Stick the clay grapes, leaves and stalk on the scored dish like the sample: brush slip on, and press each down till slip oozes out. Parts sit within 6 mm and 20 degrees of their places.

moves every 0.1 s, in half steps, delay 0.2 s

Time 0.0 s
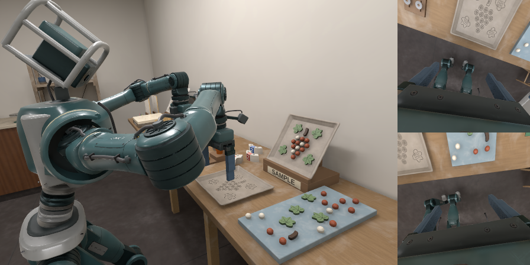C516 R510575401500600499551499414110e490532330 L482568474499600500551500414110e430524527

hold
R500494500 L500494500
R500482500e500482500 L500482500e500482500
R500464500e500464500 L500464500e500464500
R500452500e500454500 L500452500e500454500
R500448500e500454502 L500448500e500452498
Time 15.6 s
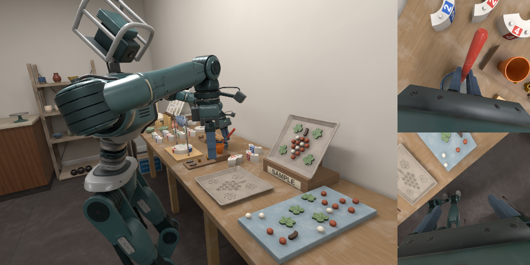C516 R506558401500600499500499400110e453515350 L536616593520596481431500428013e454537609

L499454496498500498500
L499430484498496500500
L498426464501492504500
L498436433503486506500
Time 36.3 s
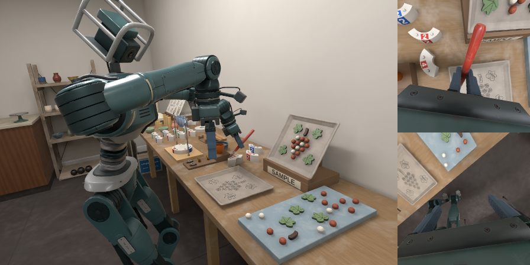C516 R506558401500600499500499400110e453515350 L545599518539592503507501400013e489538583

L489490622498540502500e408480575
L487496620498540500500e411484560
L485500620500538498500
L481508621500538498500
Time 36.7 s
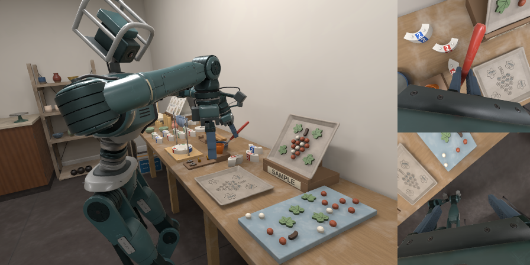C516 R506558401500600499500499400110e453515350 L543594544536593492478500402013e471533602

L480514619500538498500
L480520617499538496500
L480532615499536494500
L480542607499534494500
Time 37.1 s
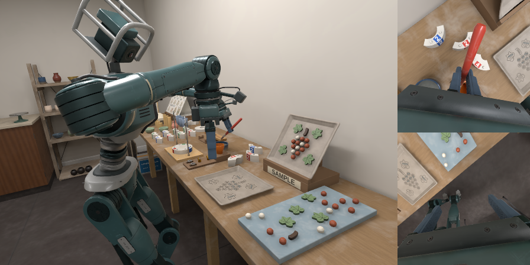C516 R506558401500600499500499400110e453515350 L539595570533592480452499412013e453531610

L484556582499526494500
L489564555499518496500
L498560523
L504548501
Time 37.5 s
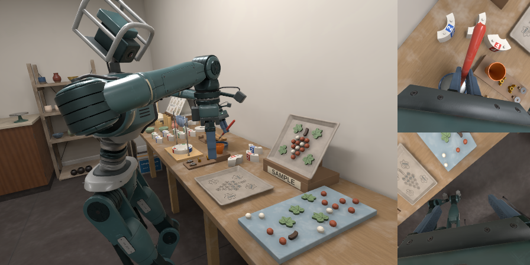C516 R506558401500600499500499400110e453515350 L535604592531590471433499425013e446532613

L505536493
L503522495
L502512498
L500506500500502498500
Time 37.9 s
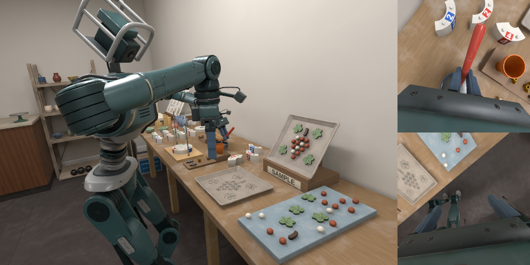C516 R506558401500600499500499400110e453515350 L535615595531590470431500428013e449536611

hold
L500504500498500498500
L500504500498500498500
hold
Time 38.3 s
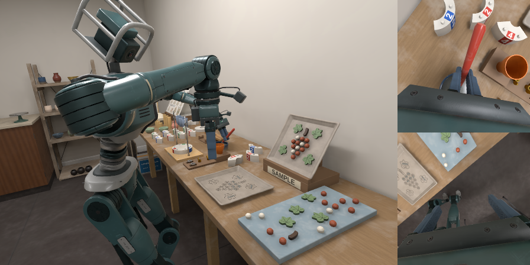C516 R506558401500600499500499400110e453515350 L535616594531590470430500428013e449536611

L500504500497500496500
hold
hold
hold
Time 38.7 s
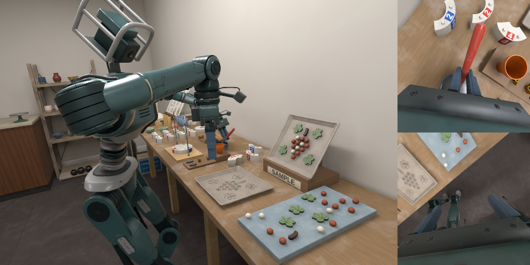C516 R506558401500600499500499400110e453515350 L535616594532590469431500428013e449536611

L500480500
L499454496
L498428478500496502500
L496420452501492504500
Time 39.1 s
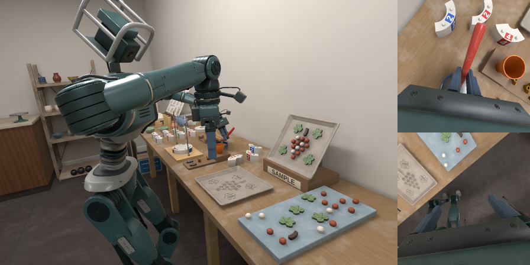C516 R506558401500600499500499400110e453515350 L535613594532589469431500428013e448536612

L492432420503486506500
L489452392504480510500e508484501
L489468378504476510500
L488482374504474510500
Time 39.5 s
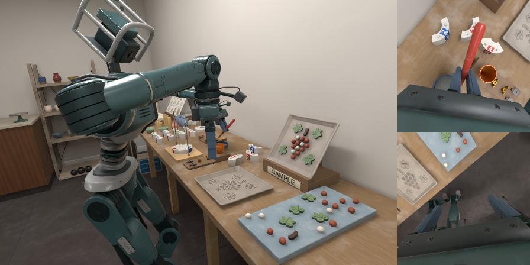C516 R506558401500600499500499400110e453515350 L534598581532591473437499423013e445532613

L484494373504472510500
L484502373504472510500
L484510375503474508500e585512461
L484516375503474508500e591512452
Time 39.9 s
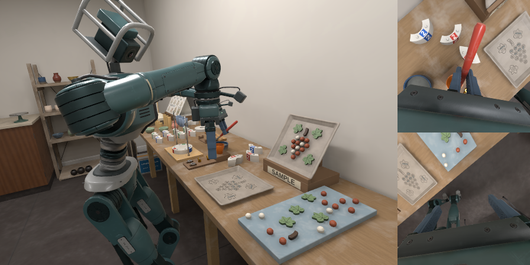C516 R506558401500600499500499400110e453515350 L531595554530594482453499412013e454531610

L484524385501474506500e589516442
L485530403501478504500
L489530435500484502500
L494526467500492502500
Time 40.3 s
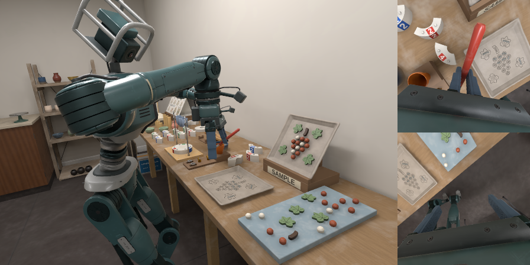C516 R506558401500600499500499400110e453515350 L528599529529595490470499405013e472534600

L498516486500496502500
L499508494
hold
hold
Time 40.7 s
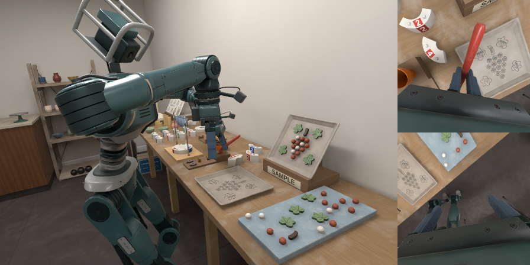C516 R506558401500600499500499400110e453515350 L526603522528596492475500403013e480538593

hold
L505502483502492498500
L509506460503480493500
L516514428502466487500
L520520405501456484500
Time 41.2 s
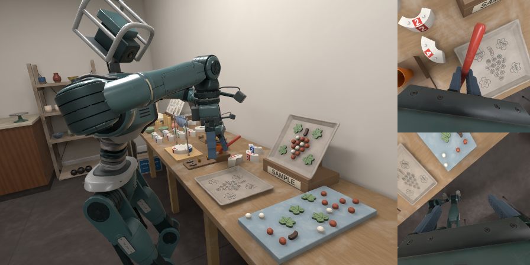C516 R506558401500600499500499400110e453515350 L527604519529595494479500402013e481539592

L517530391500452480500e566544377
L514540394500452478500e551548371
L508552417499462480500
L503556447498476486500
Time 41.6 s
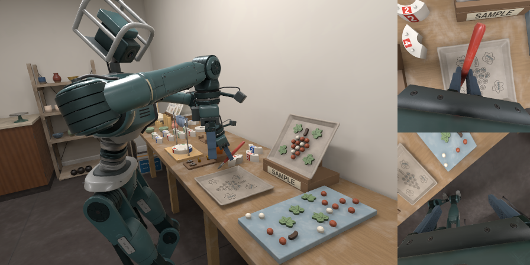C516 R506558401500600499500499400110e453515350 L531609499541591507511502401013e494546572

L502544475
L501526492500496498500
L500512500
L499506496
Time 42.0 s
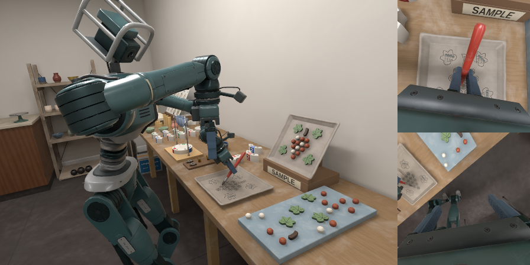C516 R506558401500600499500499400110e453515350 L532619489547587513527500404013e497556555

L502506487
L504504479
L504494477
L504488479
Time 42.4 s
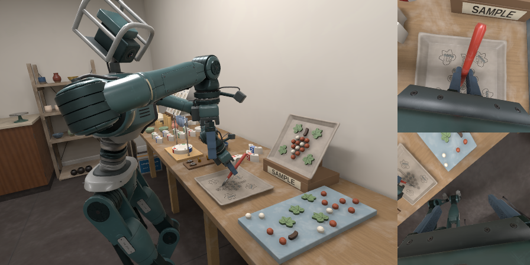C516 R506558401500600499500499400110e453515350 L532620488547587514527501404013e497556553

L505496485
L504510487
L502510489
L505504495
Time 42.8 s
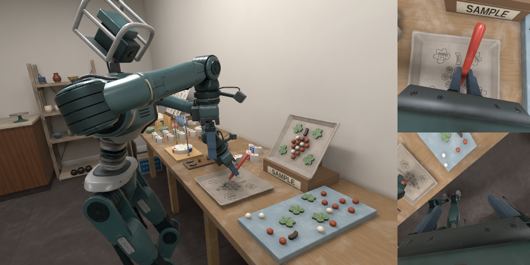C516 R506558401500600499500499400110e453515350 L533619484547587514528500404013e498557550

L511500492e505492493
L516500489500500498500
L517492493
L516486499
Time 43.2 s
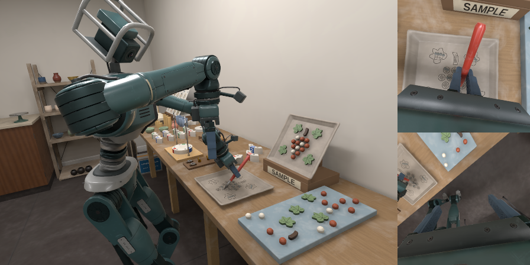C516 R506558401500600499500499400110e453515350 L535620482547587514527500404013e498557548

L517496503
L515510503
L508512501
L506504501
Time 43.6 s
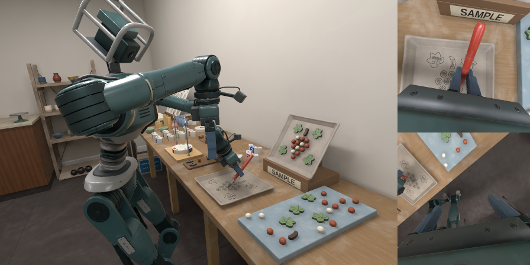C516 R506558401500600499500499400110e453515350 L538619481547587514527500404013e499556546

L512500500
L522498498500500498500
L523490494
L523486490
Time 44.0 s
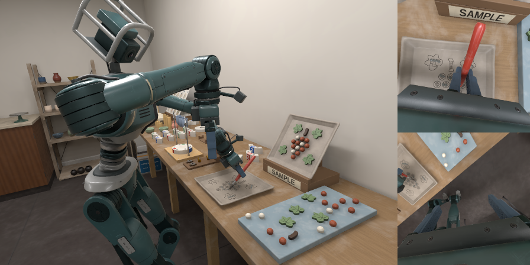C516 R506558401500600499500499400110e453515350 L541620482547587514527500404013e499556546

L520496488
L519512491
L511512496
L504504501
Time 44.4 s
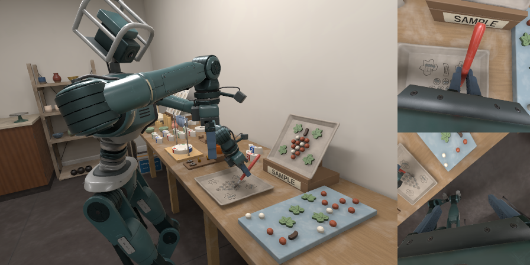C516 R506558401500600499500499400110e453515350 L545619480548587514527500404013e499555543

L504500511
L505498519
L489492520500500498500e500490524
L471486519
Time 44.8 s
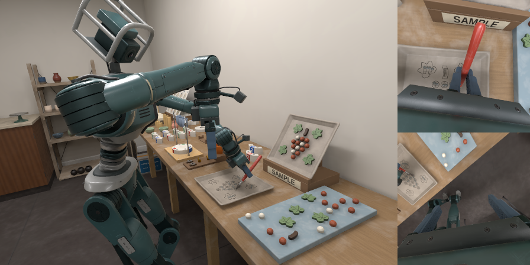C516 R506558401500600499500499400110e453515350 L547620481548587514527500404013e499556543

L462498517
L464512516
L476512512
L489504508
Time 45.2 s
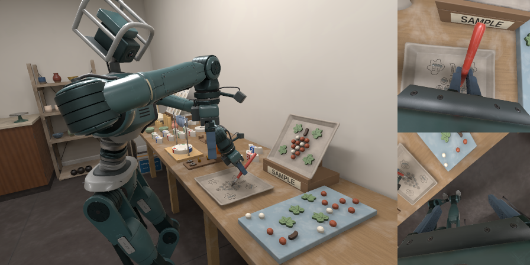C516 R506558401500600499500499400110e453515350 L541619485549586513527499404013e499555549

L494502511
L491500518
L489492520
L490484514
